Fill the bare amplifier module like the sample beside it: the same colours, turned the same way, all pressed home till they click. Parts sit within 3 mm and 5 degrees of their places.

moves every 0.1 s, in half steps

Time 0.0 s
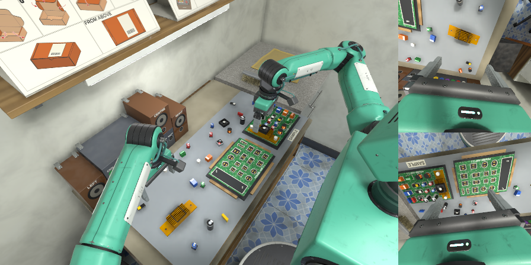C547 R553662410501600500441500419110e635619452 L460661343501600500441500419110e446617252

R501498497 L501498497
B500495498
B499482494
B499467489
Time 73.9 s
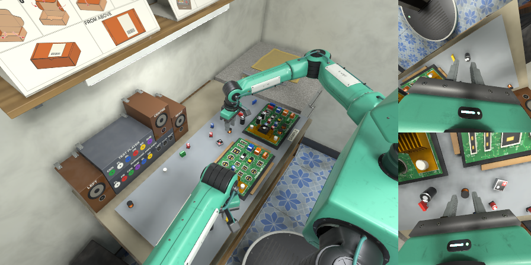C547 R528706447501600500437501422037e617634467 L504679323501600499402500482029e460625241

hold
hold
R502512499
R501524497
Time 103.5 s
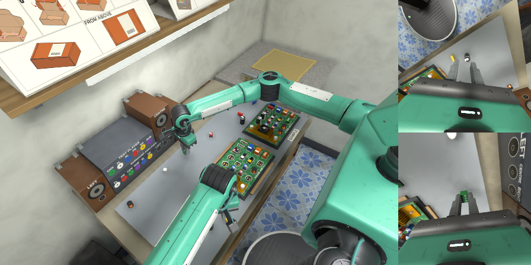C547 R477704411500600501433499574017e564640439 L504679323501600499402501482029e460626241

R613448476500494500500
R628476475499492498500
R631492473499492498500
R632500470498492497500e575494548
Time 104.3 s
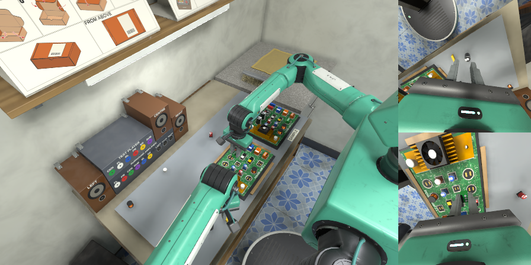C547 R532699399500600500425500566017e598635461 L504679323501600499402501482029e460626241

R633500472499492498500
R616512474499494498500e563506518
R587530479499494498500e546510513
R552532487e526516506
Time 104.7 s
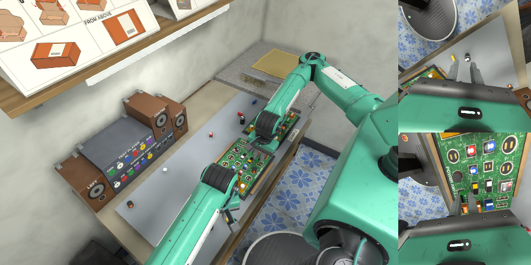C547 R554703394500600500422500563017e611636466 L504679323501600499402500482029e460626241

R524518494
hold
hold
hold
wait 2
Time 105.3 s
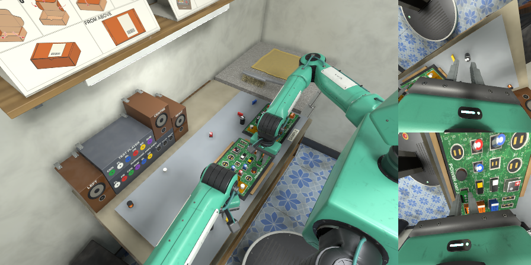C547 R555704394501600500422501563017e613637466 L504679323501600499402500482029e460626241

R500500500
hold
hold
hold
R502504499
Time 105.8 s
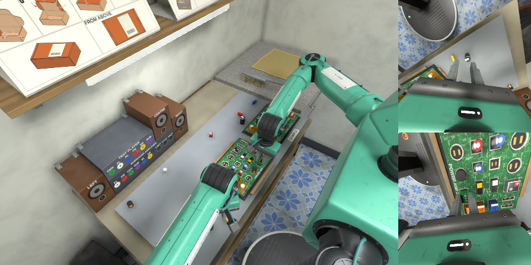C547 R555705394501600500422501563017e613638466 L504679323501600499402500482029e460626241

R502510499
R503512501
R503514501
R502524499
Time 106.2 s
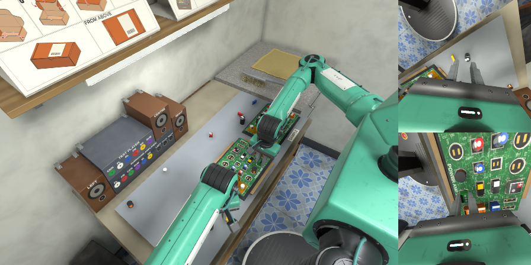C547 R555707394500600500422500563017e613639466 L504679323501600499402500482029e460626241

R502538499
R503540501
R503538501
R503524501
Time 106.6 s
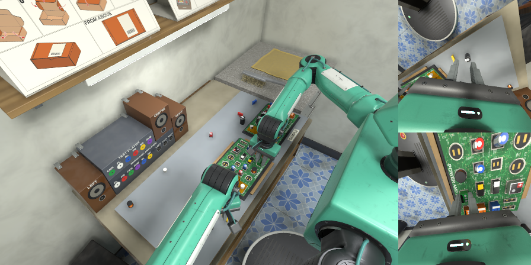C547 R555707394500600500422500563017e613639466 L504679323501600499402500482029e460626242

R503510501
R502506499
hold
hold
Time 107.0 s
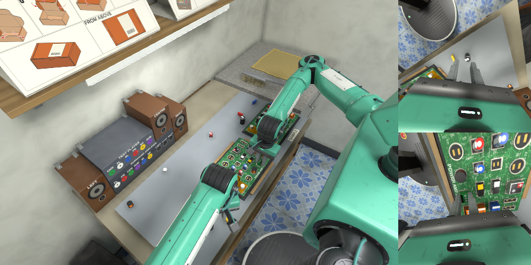C547 R555707394500600500422500563017e613640466 L504679323501600499402500482029e460626241

hold
R502506499500500500521
hold
hold
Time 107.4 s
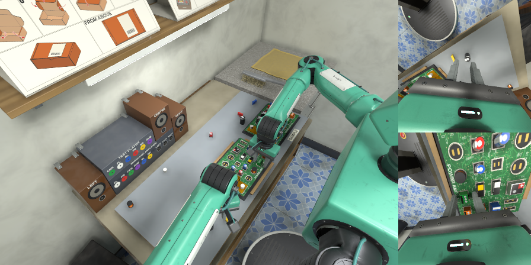C547 R555708394500600500422500563038e613640466 L504679323501600499402501482029e460626241

hold
R503490498
R503458498
R502428503
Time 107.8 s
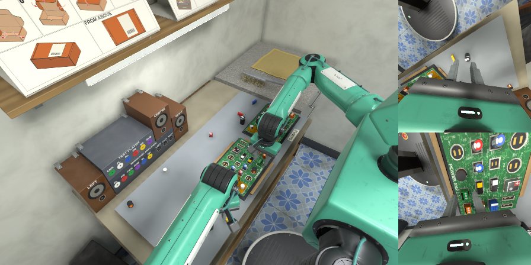C547 R555702394500600500422500563038e613638466 L504679323501600499402500482029e460626241

R498432529500496500500
R494452558500492500500e549466509 Le500502504
R489474591500488500500e565478510
R485492613500486500500e570494507
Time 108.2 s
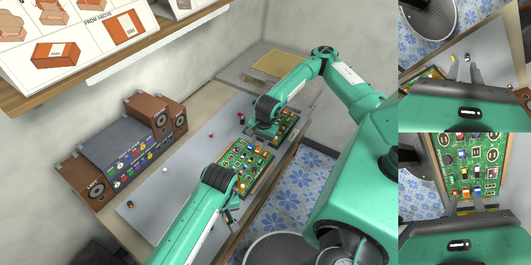C547 R553693409500600500418500557038e623631468 L504679323501600499402501482029e460626241

R484500623500484500500e567500506
R486498622500484500500e557500503
R486498622502484499500e539498501
R485500621502484499500e528502501
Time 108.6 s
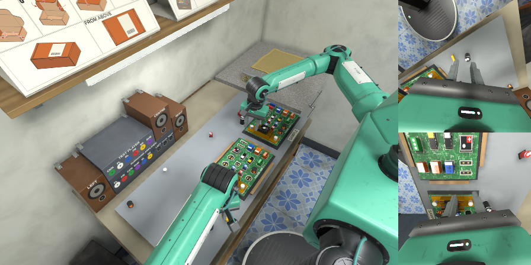C547 R549693436501600499412501547038e635631468 L504679323501600499402500482029e460626241

R483502622503484501500e518504499
R483510617503484501500e504504500
R488532594501486502500
R492552564501492502500
